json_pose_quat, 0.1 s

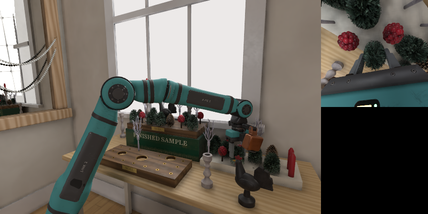R 690 -497 90, 0 0 -100, 80 -60 0, 56. Camera -162 -694 445, 78 60 -15, 61 -79 -2
{"arm": {"position": [0.690, -0.497, 0.090], "rotation": [0.002, -0.896, -0.445, -0.001], "gripper": 0.056}}

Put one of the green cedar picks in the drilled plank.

{"arm": {"position": [0.690, -0.497, 0.112], "gripper": 0.052}}
